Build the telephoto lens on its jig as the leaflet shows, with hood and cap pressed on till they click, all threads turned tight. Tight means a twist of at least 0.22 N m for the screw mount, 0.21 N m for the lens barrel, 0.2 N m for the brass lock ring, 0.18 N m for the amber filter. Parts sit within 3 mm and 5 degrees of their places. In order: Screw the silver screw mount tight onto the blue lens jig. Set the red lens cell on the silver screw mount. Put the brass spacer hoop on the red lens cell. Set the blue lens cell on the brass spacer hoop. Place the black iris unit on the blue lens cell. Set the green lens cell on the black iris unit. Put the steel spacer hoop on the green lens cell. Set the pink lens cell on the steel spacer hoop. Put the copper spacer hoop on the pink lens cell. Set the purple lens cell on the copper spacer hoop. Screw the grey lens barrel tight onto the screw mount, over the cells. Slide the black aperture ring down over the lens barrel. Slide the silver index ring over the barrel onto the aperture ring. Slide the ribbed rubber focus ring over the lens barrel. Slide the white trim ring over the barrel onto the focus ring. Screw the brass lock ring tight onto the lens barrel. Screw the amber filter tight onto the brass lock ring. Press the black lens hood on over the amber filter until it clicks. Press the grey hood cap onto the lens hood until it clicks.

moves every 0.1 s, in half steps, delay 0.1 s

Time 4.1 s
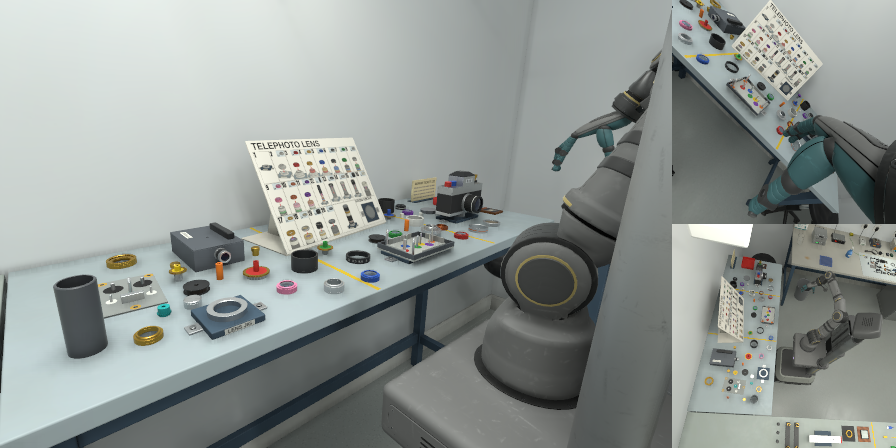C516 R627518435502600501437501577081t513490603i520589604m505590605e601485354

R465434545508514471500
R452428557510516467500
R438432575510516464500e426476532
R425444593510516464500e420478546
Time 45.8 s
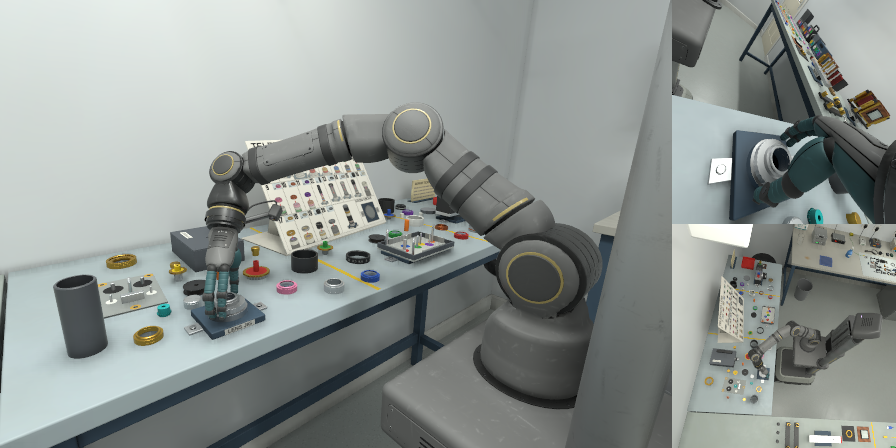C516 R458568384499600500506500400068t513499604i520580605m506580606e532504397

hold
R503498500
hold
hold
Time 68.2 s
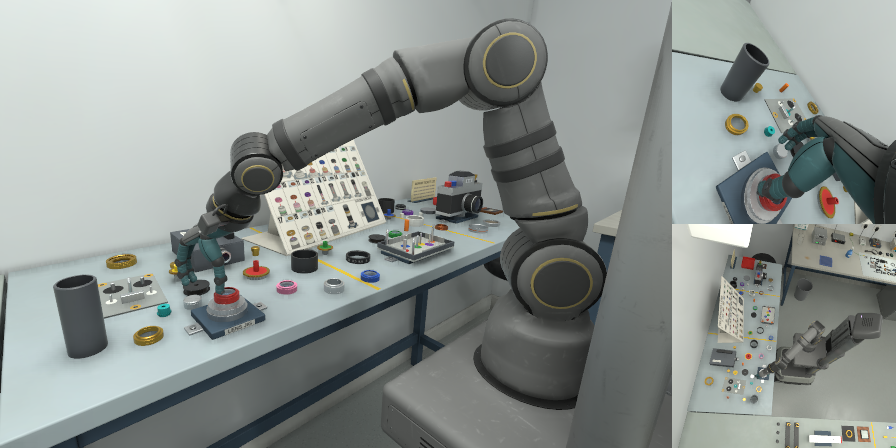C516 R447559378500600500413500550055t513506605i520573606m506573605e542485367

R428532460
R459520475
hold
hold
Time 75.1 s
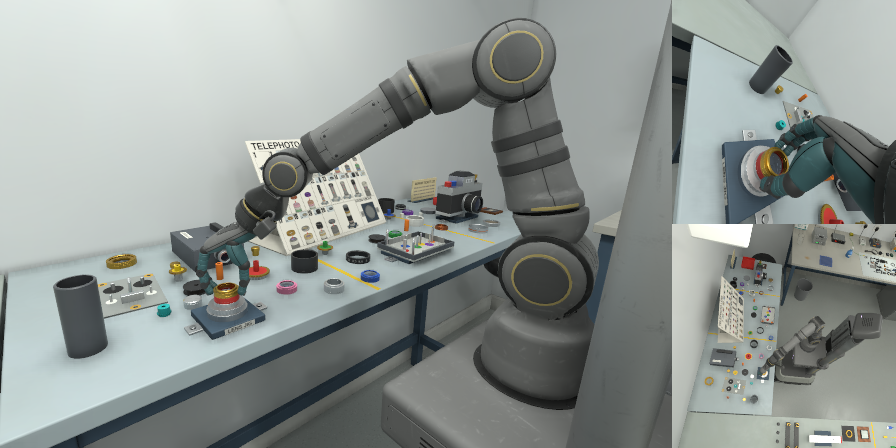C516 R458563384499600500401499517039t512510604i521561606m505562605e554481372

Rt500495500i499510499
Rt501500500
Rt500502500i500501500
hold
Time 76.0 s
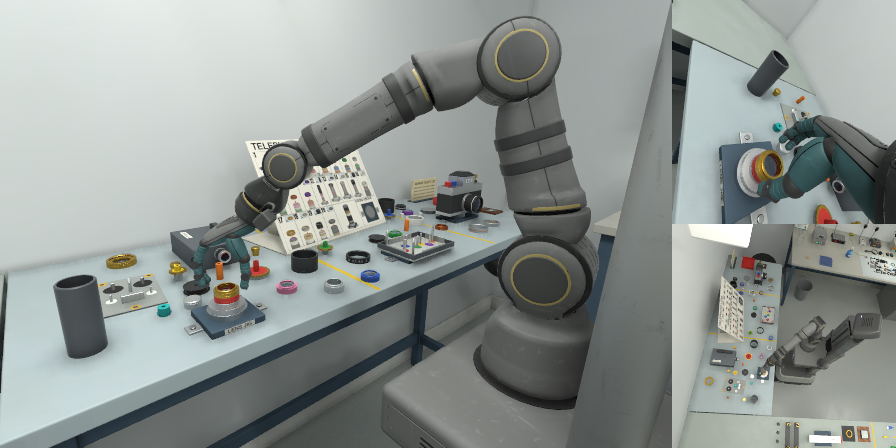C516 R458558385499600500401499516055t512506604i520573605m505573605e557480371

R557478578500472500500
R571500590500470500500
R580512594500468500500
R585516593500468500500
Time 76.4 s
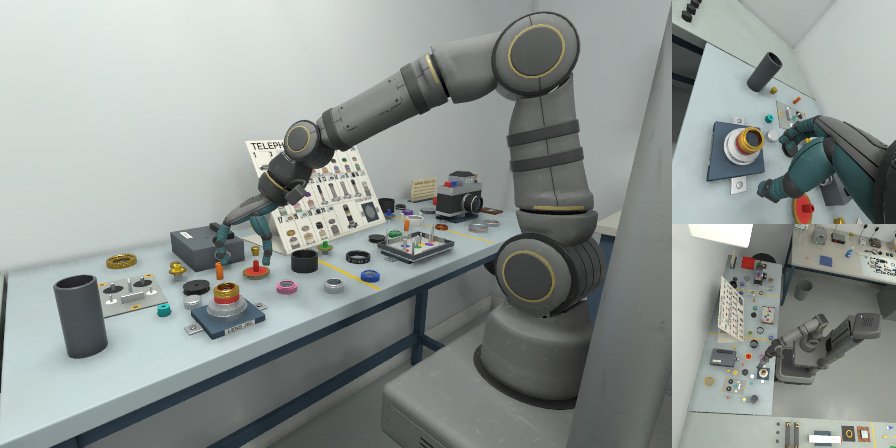C516 R466554395499600500400499503055t512506604i520573605m505573605e561479371

R591518591500466500500
R595520587500466500500
R600520580500466500500
R604520573500468500500
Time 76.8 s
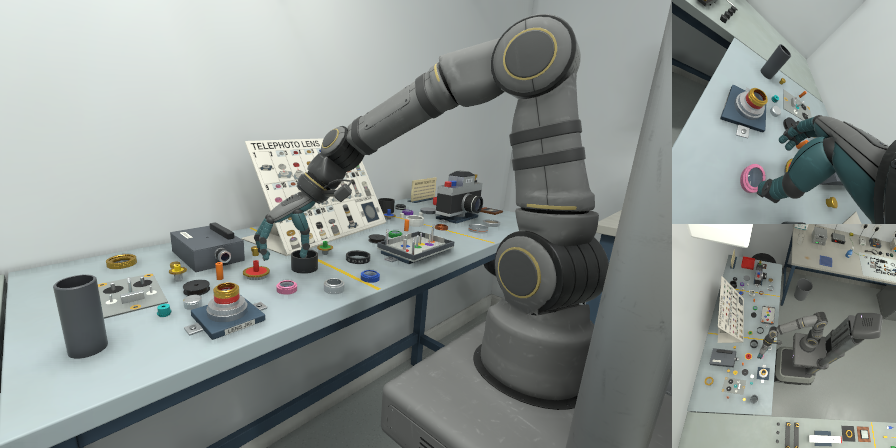C516 R481557410499600500401499484055t512506604i520573605m505573605e563479374

R609522566501468499500
R610522559501468499500
R611522553501468499500
R607520546499470499500
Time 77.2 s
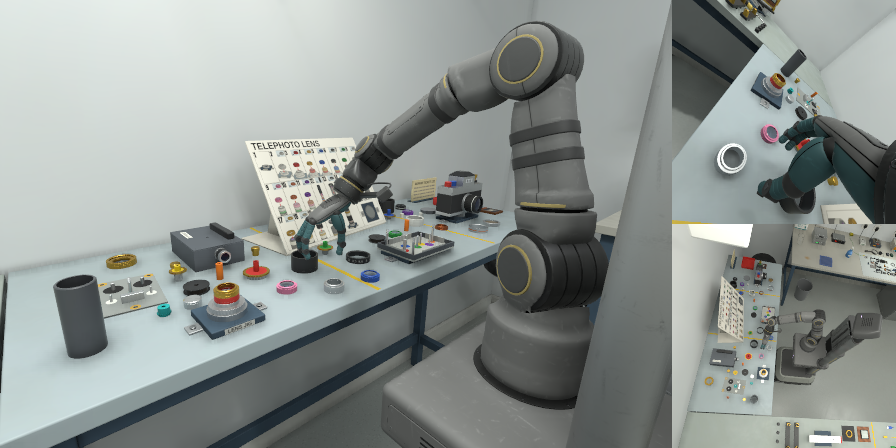C516 R501561423499600500407499464055t512506604i520573605m505573605e566480379

R597518539499472499500
R574514528500480497500
R545508516501488499500
hold
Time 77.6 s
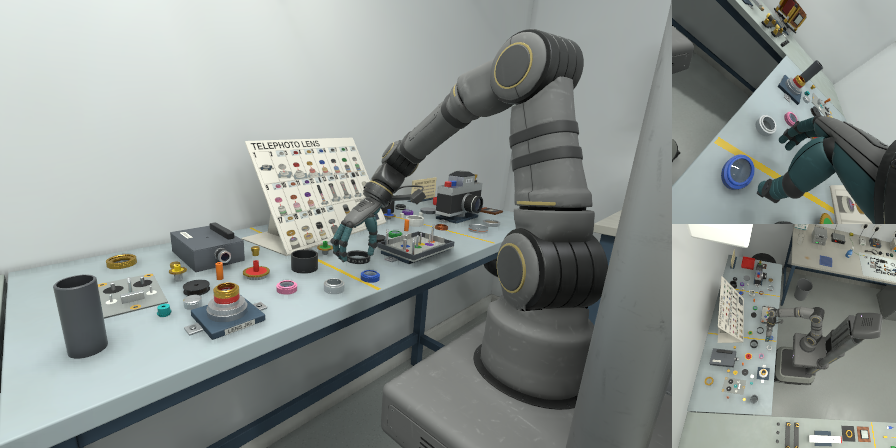C516 R516564429500600500413500451055t512506604i520573605m505573605e568481383

hold
hold
R499500501
R501502499
R512518486
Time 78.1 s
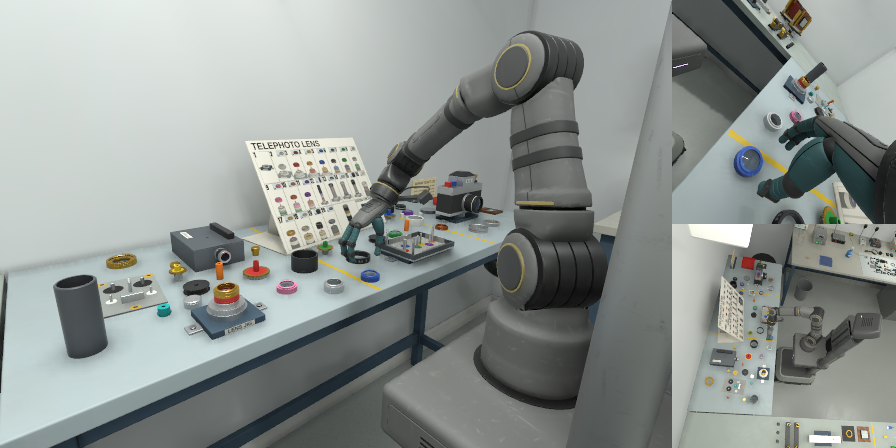C516 R517564429500600500413500450055t512506604i520573605m505573605e568481383

R525536474
R524546476
R513546485
R504536496499500499500
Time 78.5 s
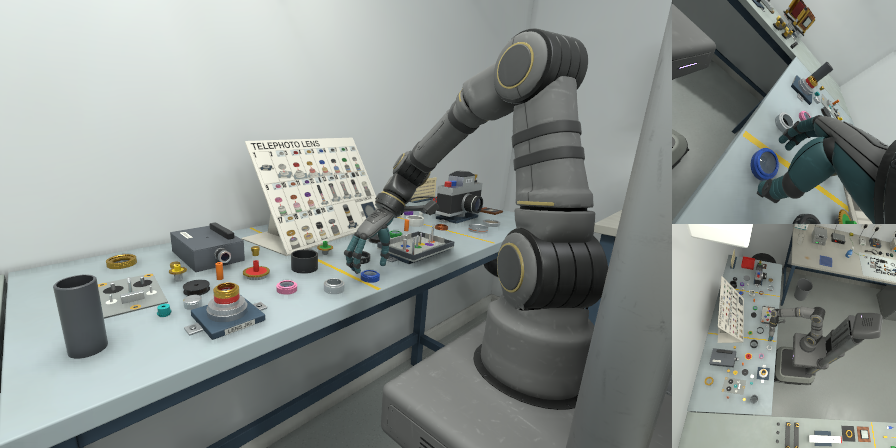C516 R520570426500600501413500450055t512506604i520573605m505573605e569480382

R500524500
R500512500
hold
hold
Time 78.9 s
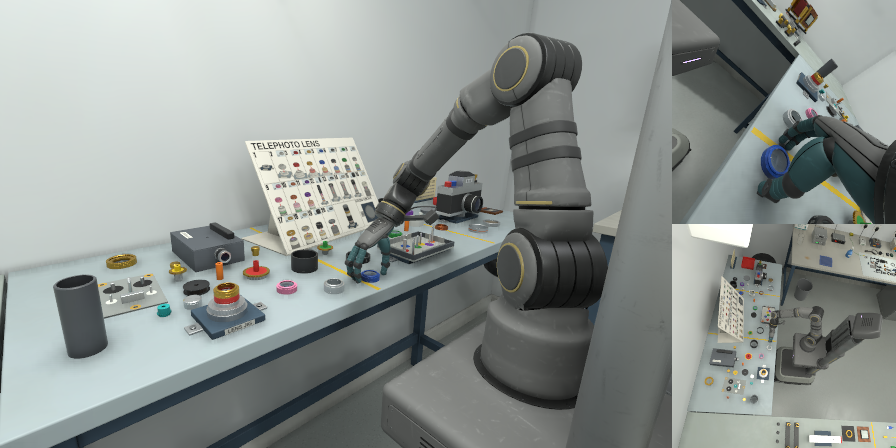C516 R520574426500600500413500450054t512506604i520573605m505573605e568481384

Rt500503500i500497500m500497500
Rt500505500i500495500m500495500
Rt500505500i500495500
Rt500505500i500495500m500495500
Rt500504500i500495500m500495500
Rt500504500i500495500
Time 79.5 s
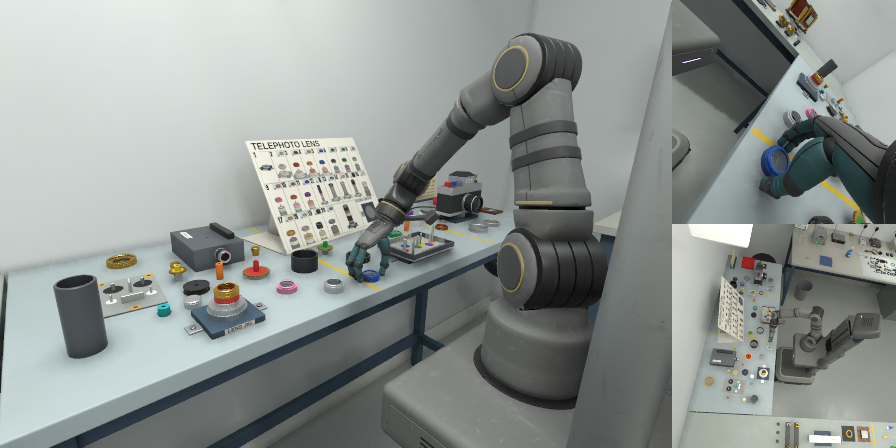C516 R520574426500600500413500450043t513511604i520567605m505567605e568481384

Rt500504500i500495500m500496500
Rt500504500i500495500m500496500
Rt500504500i500495500m500496500
Rt500499500i500495500m500498500
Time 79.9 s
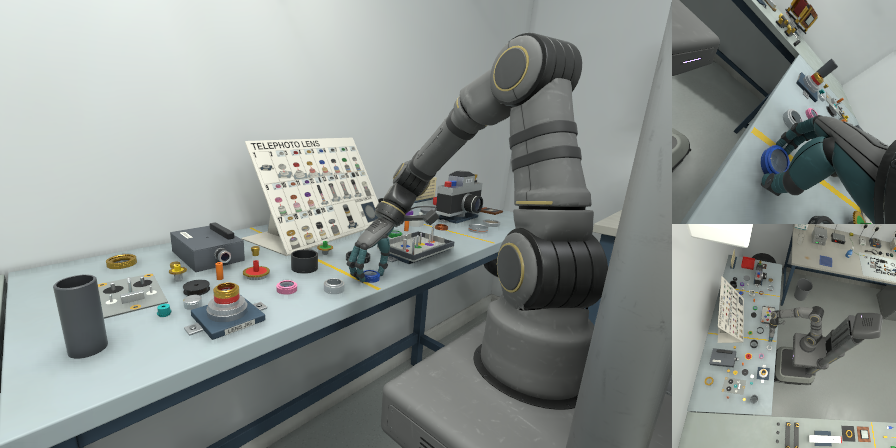C516 R520574426500600500413500450036t513514605i520563605m505563605e568481384

Rt500502500i500499500m500499500
Rt501508499i499497499m500498499
Rt501514498i499496499m500495499
Rt501515497i499494499
R501498501t501515497i499493499m500493498
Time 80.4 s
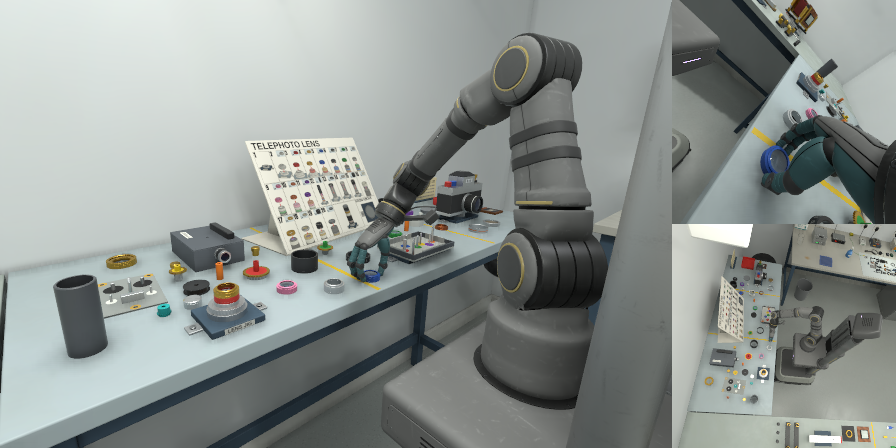C516 R521574426500600500413500450034t513515605i520562605m505562605e568481384

R500480500i499492499
R497460500500502500500
R480440496500506500500
R457434491500512500500
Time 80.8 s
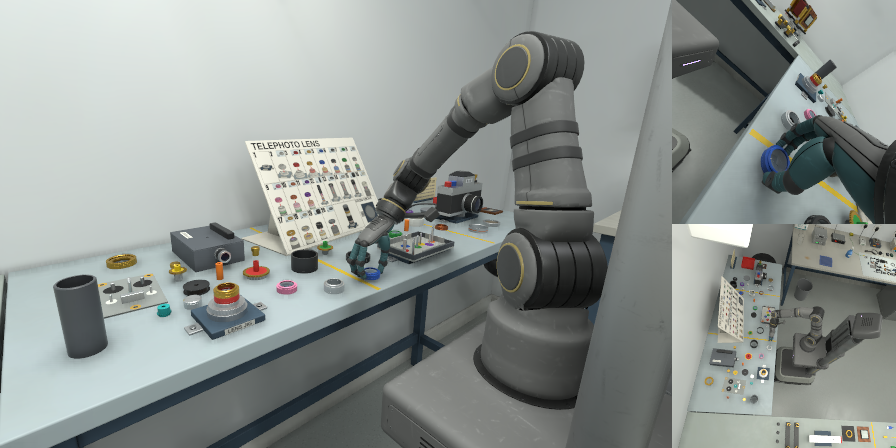C516 R520570425501600500413500450033t513516604i520562605m505562605e568480381

R426444481499518501500
R402462473499522501500
R387474462499524501500
R383482455500524500500
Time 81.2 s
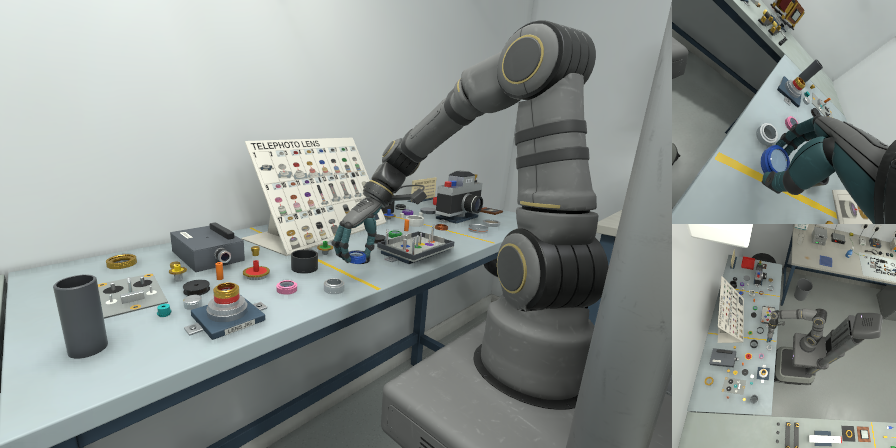C516 R511562423500600500409500458033t513516604i520562605m505562605e567479377

R384484446501524501500
R387486441501524501500
R390484432501524501500
R395484426499524501500
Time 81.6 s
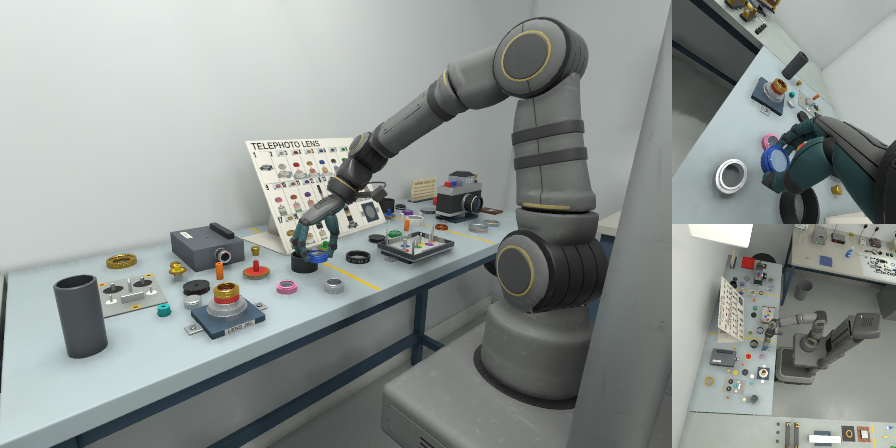C516 R489559413501600500404501473033t513516604i520562605m505562605e564479374

R400484420499524501500
R406486415500524503500
R411486411501524501500
R415486410500524503500
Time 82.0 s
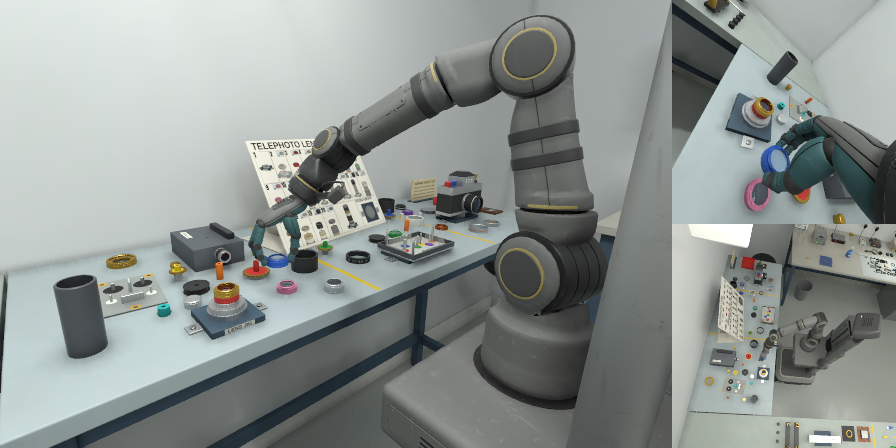C516 R472557400501600500401501486033t513516604i520562605m505562605e561479373

R425488417499522501500t500513497
R437488428499518501500
R458492451499512501500
hold
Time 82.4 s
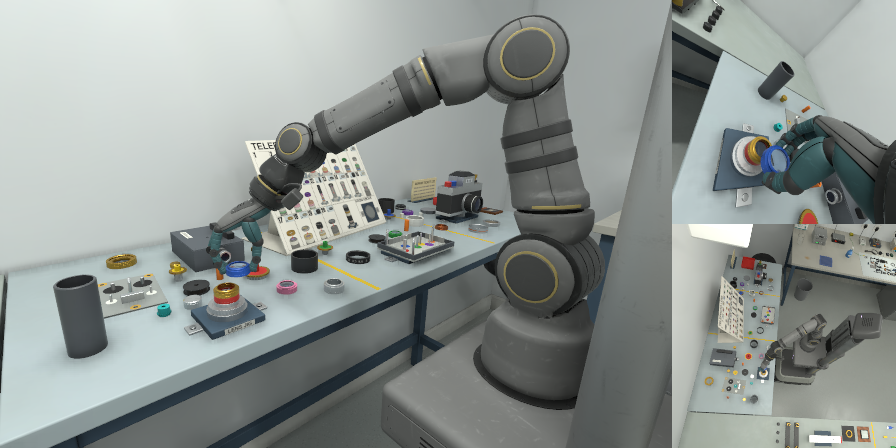C516 R460555386501600500400501498034t512516604i520562605m505562605e557480373

hold
hold
hold
R501512501499500501500
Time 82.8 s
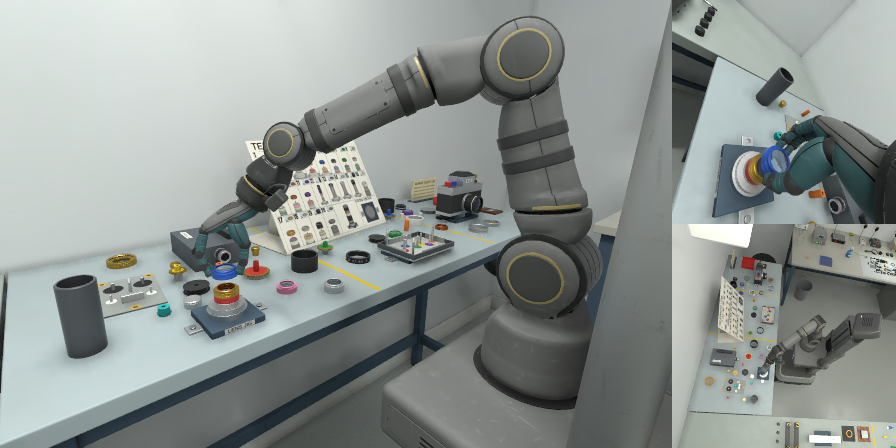C516 R458554384500600500400500499034t512516604i520562605m505562605e556480373

R503522503496500501500
R503526503
R501524501
R500520500
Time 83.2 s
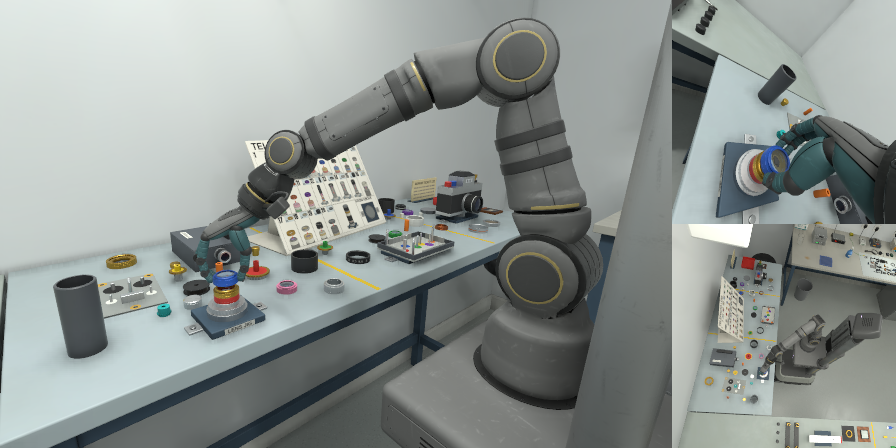C516 R458558384500600498400500499034t512516604i520562605m505562605e556480374

R500518500
R500512503
hold
hold
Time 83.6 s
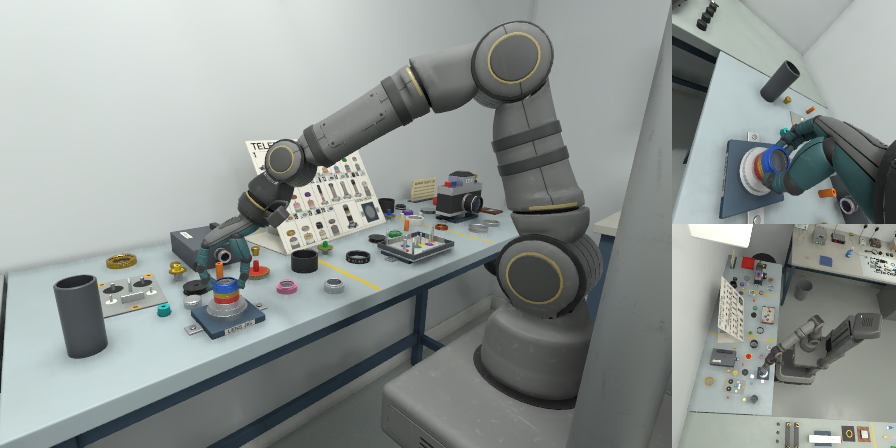C516 R458560384499600498400499499033t512516604i520562605m505562605e555481375

R501502501
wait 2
Rt500507499i500496499m500497499
Rt500500501i500499500m500499500
Rt500499500i500501500m500501500
Rt500499500i500502500m500502500
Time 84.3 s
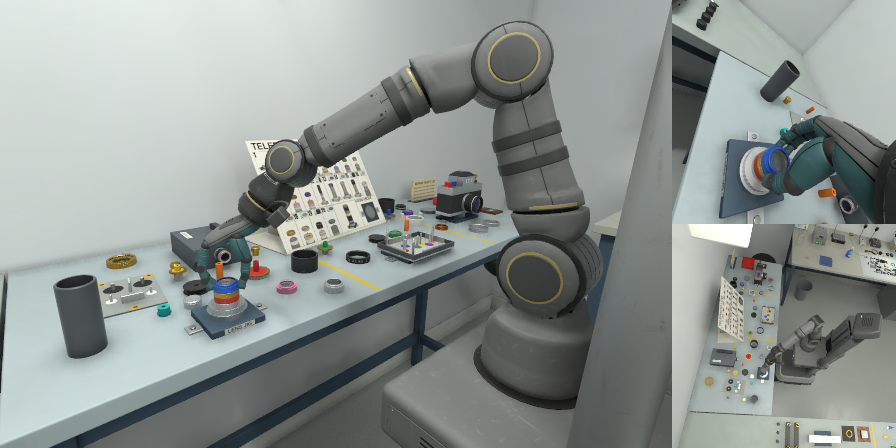C516 R458560384499600498400499499035t512514605i520562605m505562605e555481375

Rt500499499i500503500m500503500
Rt500498500i500503500m500503500
Rt500492500i500509500m500508500
Ri500509500m500508500
Rt501494500
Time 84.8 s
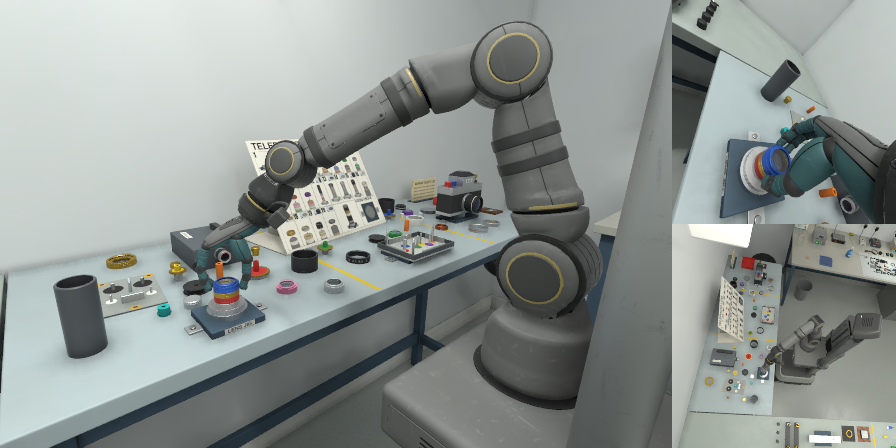C516 R458561384500600498400500499047t512509604i520569606m505568605e555481375

hold
hold
hold
R501486501
R501464501500502500500
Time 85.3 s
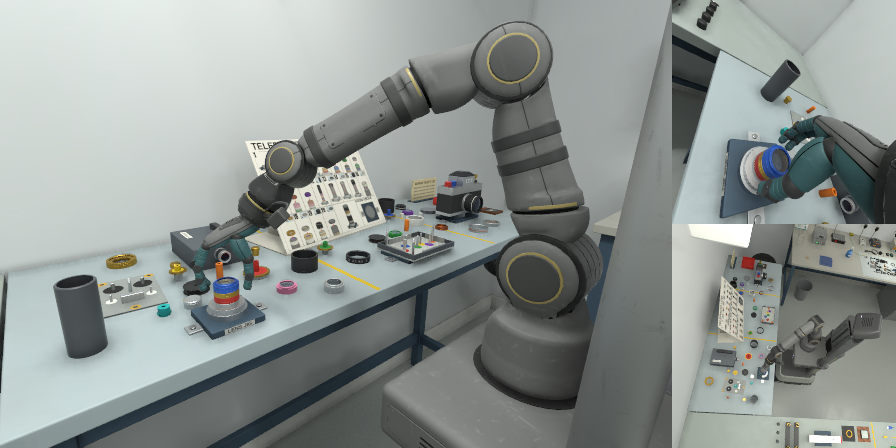C516 R458560384500600498400500499055t513505604i520573605m505573605e555481375

R505444517500506500500
R513438545500514500500
R523446579500522500500
R532464609500530500500
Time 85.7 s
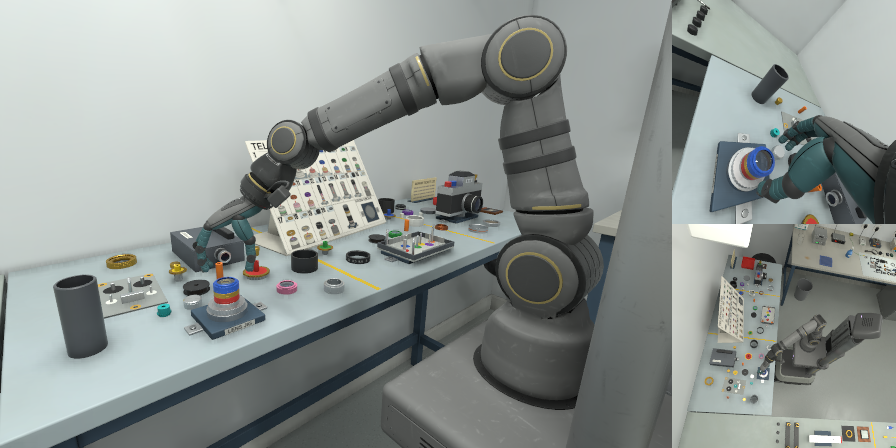C516 R459552388499600498400499504055t513505604i520573605m505573605e557480373

R541482625500532500500
R547492633500534500500
R553496633501532499500
R557498632501532499500
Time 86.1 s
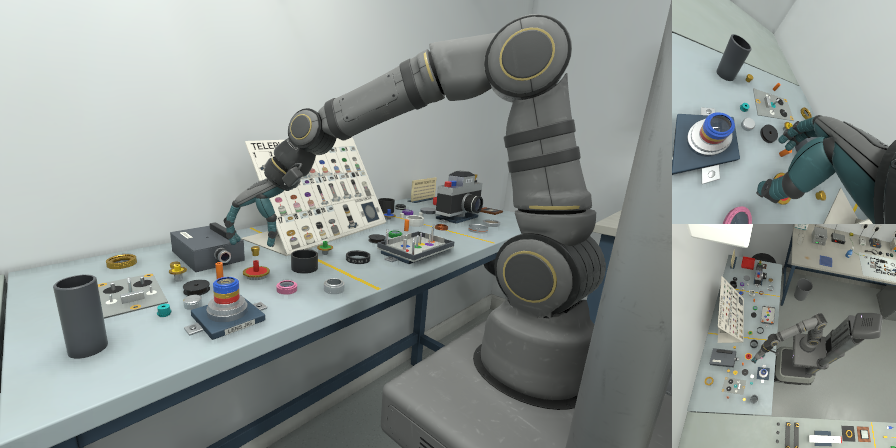C516 R466549408499600498403500522055t513505604i520573605m505573605e560479373

R565500628501532499500
R571500622500534500500
R578498618500534500500
R582498614501534499500
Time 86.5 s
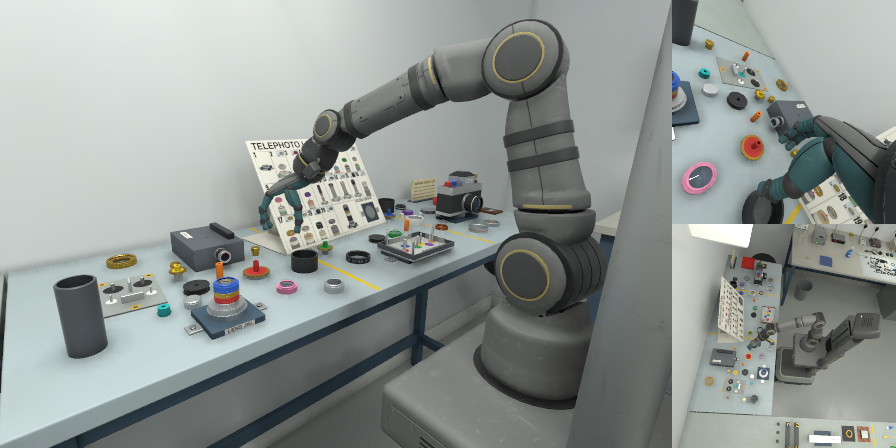C516 R478549431499600498409500542055t513505604i520573605m505573605e561480376

R588498612501532499500
R594500606501532499500
R600500601501534499500
R606500596500534500500
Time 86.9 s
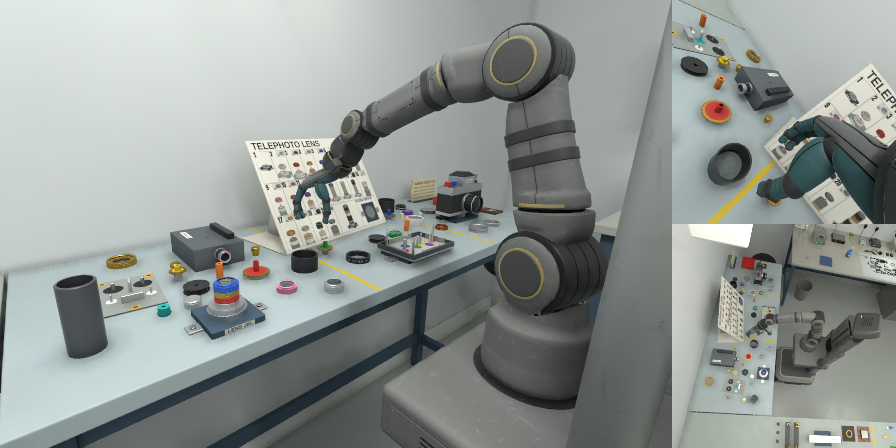C516 R493549449499600499419500559055t513505604i520573605m505573605e563480378

R609498590500534500500
R615498585500532500500
R616498581501532499500
R617498575501532499500
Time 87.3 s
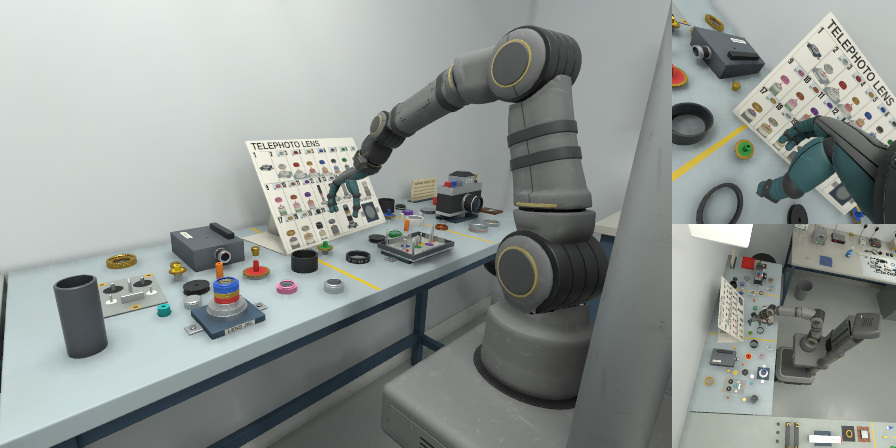C516 R510549462499600499430500571055t513505604i520573605m505573605e565480379

R611500569501530499500
R603500560501528499500
R579500545501522499500
R545500526
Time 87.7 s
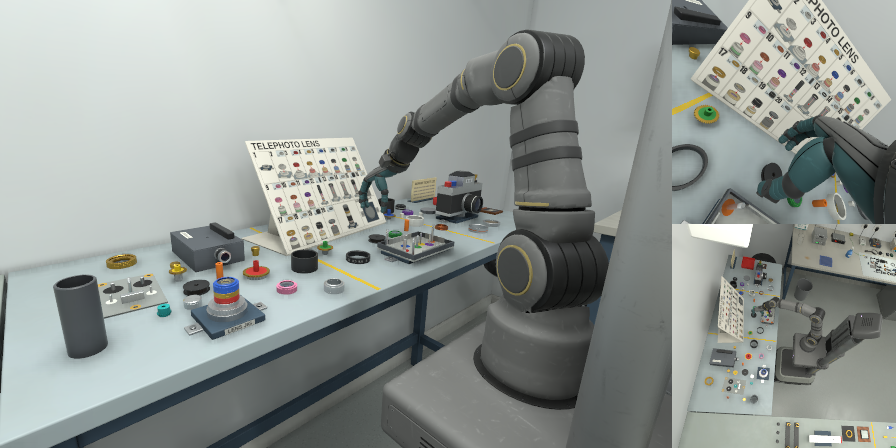C516 R528549473499600500443500582055t513505604i520573605m505573605e567480381

hold
hold
hold
hold
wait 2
